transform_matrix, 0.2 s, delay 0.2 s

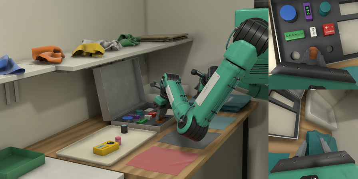R 409 -344 106, 59 -55 -59, 1 -73 69, 49. L 526 -46 41, 34 -17 -93, -46 -89 -1, 24. Base. Camera -29 1687 585, 36 -91 -21, -93 -36 -4
right matrix: 0.810 0.005 0.587 0.409 0.406 -0.727 -0.554 -0.344 0.424 0.687 -0.591 0.106; gripper: 0.049
left matrix: 0.822 -0.460 0.337 0.526 -0.428 -0.888 -0.168 -0.046 0.377 -0.006 -0.926 0.041; gripper: 0.024
base: 0.000 0.000 0.000

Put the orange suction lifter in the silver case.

right matrix: 0.810 0.005 0.587 0.409 0.406 -0.727 -0.554 -0.344 0.424 0.686 -0.591 0.106
left matrix: 0.821 -0.460 0.338 0.526 -0.428 -0.888 -0.170 -0.046 0.378 -0.005 -0.926 0.041; gripper: 0.035
